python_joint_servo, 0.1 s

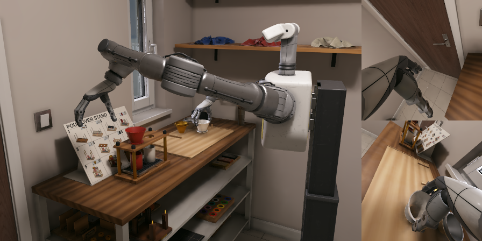R joints 20 75 -15 77 106 -69 -56, 570 -614 946, 0 0 -100, 67 74 0, 85, tips 10 1 134, 25 101 136, 6 102 135, -11 100 131. L joints 97 77 -81 86 -107 87 -107, 677 407 1229, 0 0 -100, -71 -71 0, 104, tips 9 10 133, 25 -112 135, 7 -113 135, -11 -113 131. Torso joints 782. Base. Camera -7 1433 1564, 32 -91 -27, -94 -33 -1
right.servo_j([0.356, 1.308, -0.270, 1.336, 1.855, -1.200, -0.983])
right.gripper.move(0.085)
right.move_thumb(0.010, 0.001, 0.134)
right.move_index(0.025, 0.101, 0.136)
right.move_middle(0.006, 0.102, 0.135)
right.move_ring(-0.011, 0.100, 0.131)
left.servo_j([1.697, 1.353, -1.406, 1.493, -1.872, 1.517, -1.875])
left.gripper.move(0.104)
left.move_thumb(0.009, 0.010, 0.133)
left.move_index(0.025, -0.112, 0.135)
left.move_middle(0.007, -0.113, 0.135)
left.move_ring(-0.011, -0.113, 0.131)
torso.move(0.782)
base.move(0.000, 0.000, 0.000)

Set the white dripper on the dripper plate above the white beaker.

right.servo_j([0.356, 1.351, -0.254, 1.417, 1.860, -1.198, -0.891])
right.gripper.move(0.070)
right.move_thumb(0.009, 0.025, 0.134)
right.move_index(0.024, 0.087, 0.137)
right.move_middle(0.006, 0.094, 0.135)
right.move_ring(-0.011, 0.094, 0.131)
